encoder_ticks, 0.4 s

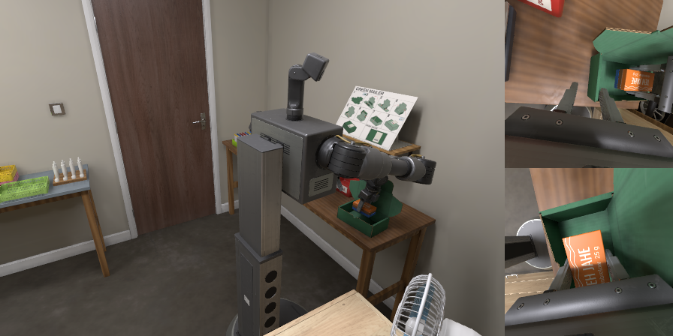R joints 75 13 -99 84 -63 -8 -115, 511 -39 94, -1 24 -97, 100 4 0, 55. L joints 64 32 -82 118 -71 -39 -19, 477 115 149, 34 -29 -90, -8 -96 28, 40. Torso joints 853. Base. Camera -681 -880 928, 48 78 -41, 85 -52 -1
2896,2198,918,2999,1337,1959,743,55,2780,2414,1110,3387,1244,1609,1830,40,853,0,0,2048

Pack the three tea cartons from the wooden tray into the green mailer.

2834,2173,882,2899,1408,1950,665,53,2779,2415,1110,3388,1244,1608,1829,40,853,0,0,2048
